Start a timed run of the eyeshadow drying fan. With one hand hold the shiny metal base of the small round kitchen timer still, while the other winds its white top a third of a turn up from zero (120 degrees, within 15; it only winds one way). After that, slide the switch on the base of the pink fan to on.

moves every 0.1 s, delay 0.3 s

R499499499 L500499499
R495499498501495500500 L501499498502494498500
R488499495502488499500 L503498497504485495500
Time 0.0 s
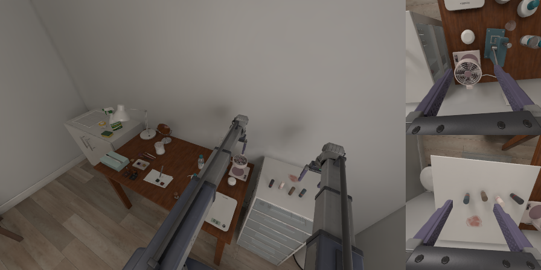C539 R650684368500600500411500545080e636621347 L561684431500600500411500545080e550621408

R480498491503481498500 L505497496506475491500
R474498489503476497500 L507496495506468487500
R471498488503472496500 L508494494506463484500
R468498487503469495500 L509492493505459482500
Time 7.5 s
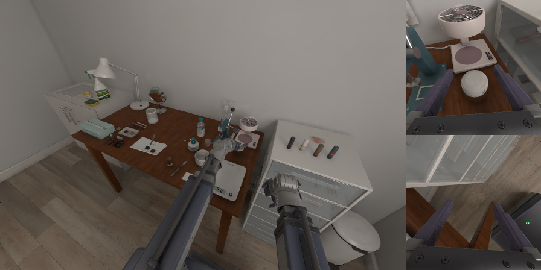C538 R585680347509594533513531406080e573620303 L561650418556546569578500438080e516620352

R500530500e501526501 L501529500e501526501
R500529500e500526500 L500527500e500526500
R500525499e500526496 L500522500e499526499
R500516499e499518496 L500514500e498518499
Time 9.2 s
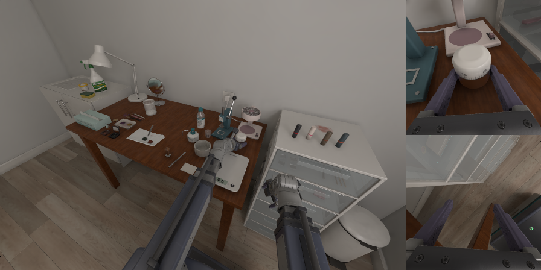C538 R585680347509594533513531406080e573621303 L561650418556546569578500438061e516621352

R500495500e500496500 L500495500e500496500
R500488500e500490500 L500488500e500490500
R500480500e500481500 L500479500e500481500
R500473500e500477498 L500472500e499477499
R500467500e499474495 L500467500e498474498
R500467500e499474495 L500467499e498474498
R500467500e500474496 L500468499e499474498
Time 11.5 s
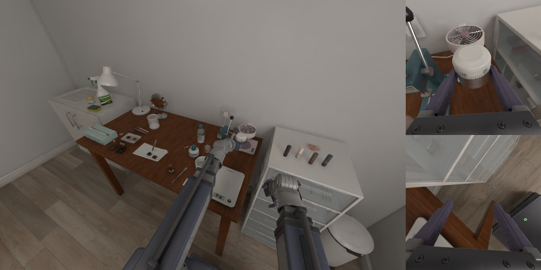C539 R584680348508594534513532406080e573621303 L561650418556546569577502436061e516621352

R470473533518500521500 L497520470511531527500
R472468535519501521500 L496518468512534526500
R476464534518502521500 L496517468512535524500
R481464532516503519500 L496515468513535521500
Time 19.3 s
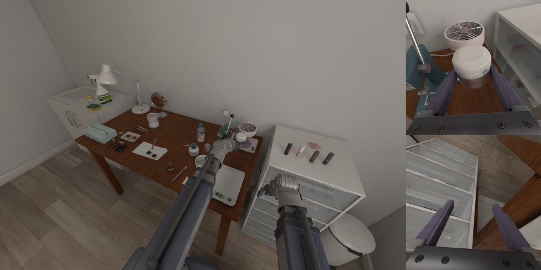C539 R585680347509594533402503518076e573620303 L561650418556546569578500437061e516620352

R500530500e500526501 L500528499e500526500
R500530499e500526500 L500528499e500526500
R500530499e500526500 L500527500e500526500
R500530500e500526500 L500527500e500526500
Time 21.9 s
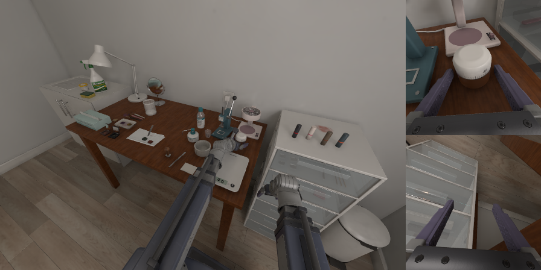C539 R585680347509594533402503518076e573621303 L561649418556545569578500437080e516621352

R500467500e499474496 L500467500e499474498
R500468500e500474498 L500470500e499474499
R500469500e500475499 L500472500e500475500
R500472500e500475501 L500475500e501475501
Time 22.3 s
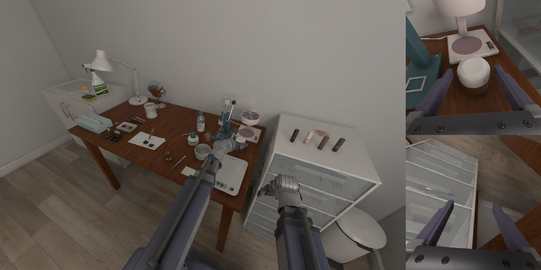C539 R585680347509594534402503518076e573621302 L561649418556545570578500437080e516621352

R500479500e501479503 L500482499e501479501
hold
hold
L500500500
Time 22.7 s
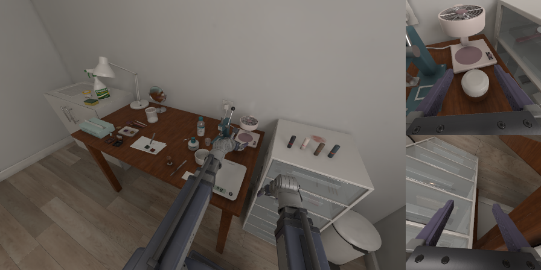C538 R585680347509594534402503518076e573621302 L561649418556544570578500437080e516621352

hold
hold
L508498503501500500460
L517498506501501500460
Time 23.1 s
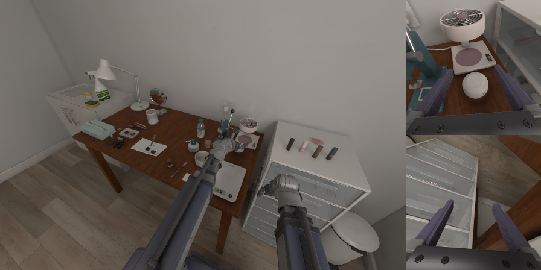C539 R585680347509594533402503518076e573621303 L561650418556546569578500437080e516621352

L527500508500501500460
L530503508498502501500
L532508509496502503460
L533513509495502504460
L531517509493502506460
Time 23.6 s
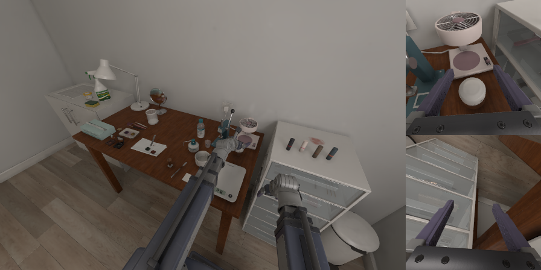C539 R585680347509594533402503518076e573621303 L566649420556545569578500437073e520621354

L529520508491502507460
L523521509491502508463
L519521508491501508500
L513519508491501508500
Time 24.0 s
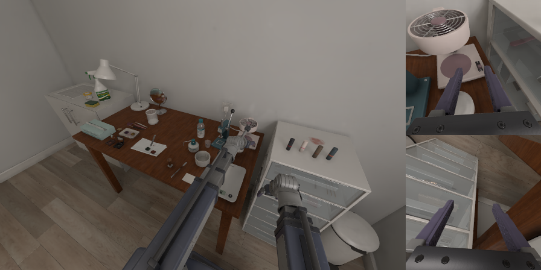C539 R585680347509594533402503518076e573621303 L578654423555552565576500435037e531621361

L508516507492501507500
L504510504
hold
hold
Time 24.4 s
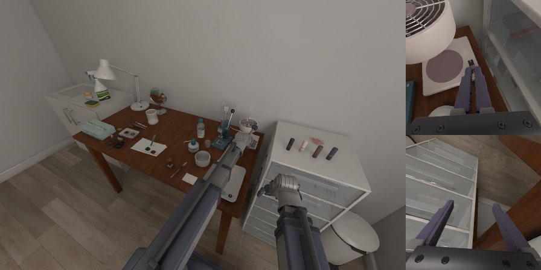C539 R585680347509594533402503518076e573621303 L586662426551565557575500434001e541621369

L500499500
hold
hold
hold
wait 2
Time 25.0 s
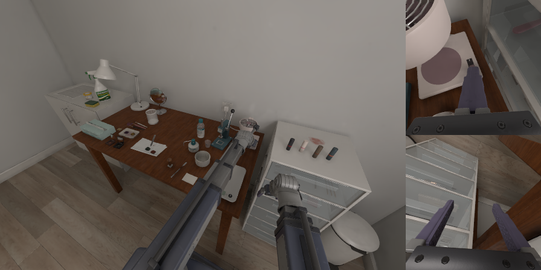C539 R585680347509594533402503518076e573621303 L587664428548569554574500433000e544621373

L502503503498500501500
L503507507496500503500
L504508509495500504500
L504507508496500504500
L504504507
L504502507
L505502509
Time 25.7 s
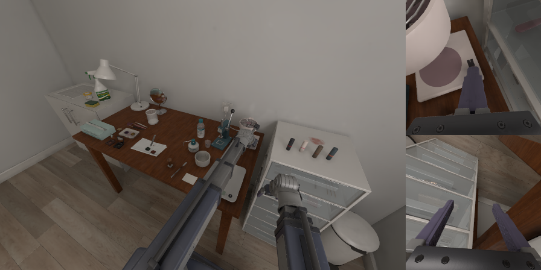C539 R585680347509594533402503518076e573621303 L588666430546572551574500433000e546621376

L505502509
hold
L502502504
hold
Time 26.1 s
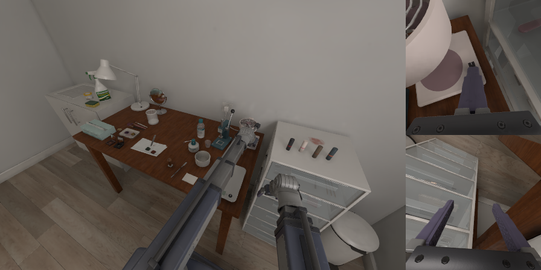C538 R585680348509594533402503518076e573621303 L589667432545574550574500433000e548621380

hold
hold
L499497498502500498500
L497491494504500496540
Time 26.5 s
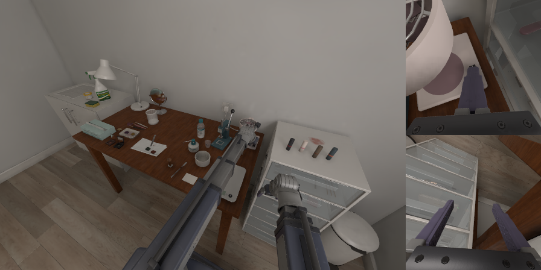C538 R585680348509594533402503518076e573621303 L590667434545574550574500433000e549621381

L494482487508500492540
L491474482511500490540
L488468476513500488540
L486465472514500488540
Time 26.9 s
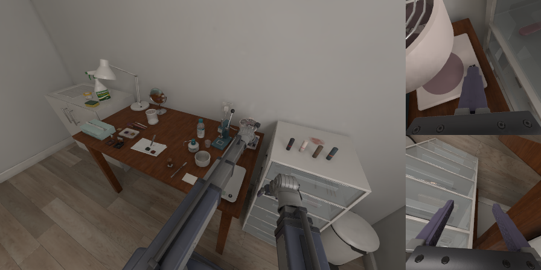C539 R585680347509594533402503518076e573621302 L589666433547572552574500433000e547621379

L485464469514500488540
L484464468514500488540
L485468471512500490540
L487475475509500492537
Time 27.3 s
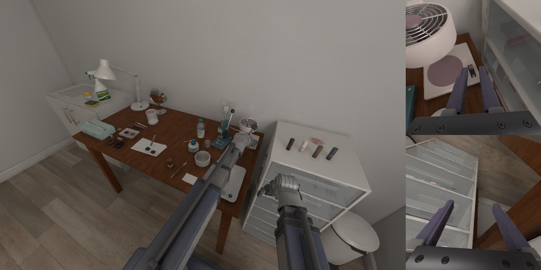C539 R585680347509594533402503518076e573621303 L585656425556556562574500433025e538621365

L492485485505500495500
L497493493
hold
hold
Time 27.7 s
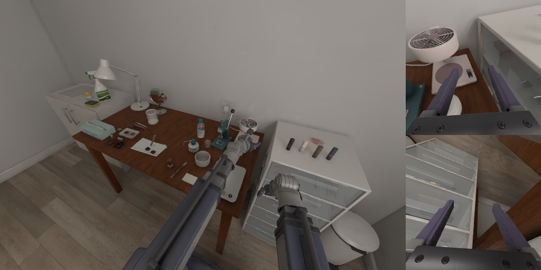C538 R585680347509594533402503518076e573621303 L580645414562538569574500433061e528621349

hold
L500499500
hold
hold
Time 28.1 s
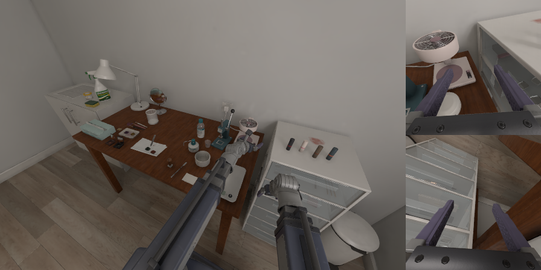C539 R585680347509594533402503518076e573621303 L579643412563535570574500433080e527621347

hold
hold
hold
hold
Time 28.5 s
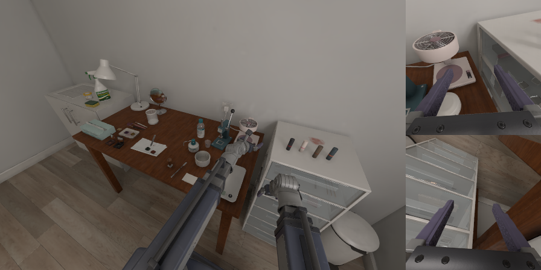C539 R585680347509594533402503518076e573621303 L579643412563535569574500433080e527621347

hold
hold
hold
hold
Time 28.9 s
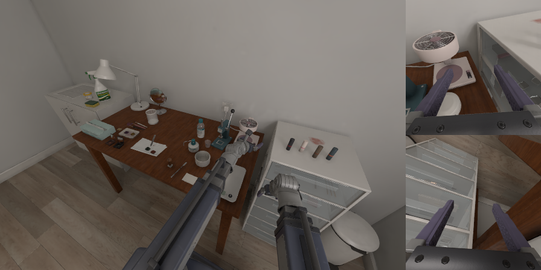C539 R585680347509594533402503518076e573621303 L579643412563535569574500433080e527621347

hold
hold
hold
hold
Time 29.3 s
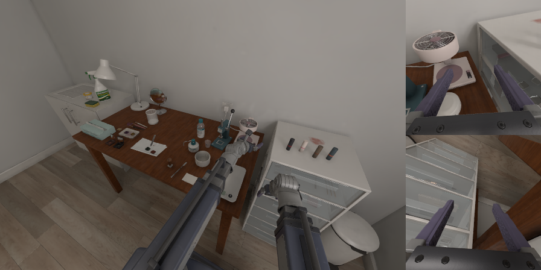C539 R585680347509594533402503518076e573621303 L579643412563535569574500433080e527621347

hold
hold
hold
hold
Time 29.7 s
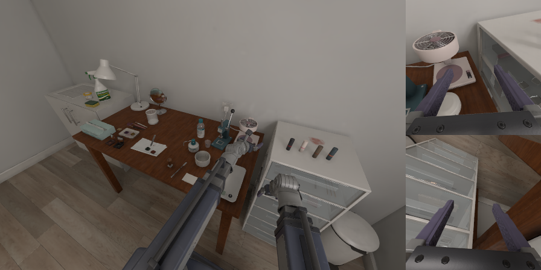C539 R585680347509594533402503518076e573621303 L579643412563535569574500433080e527621347

done
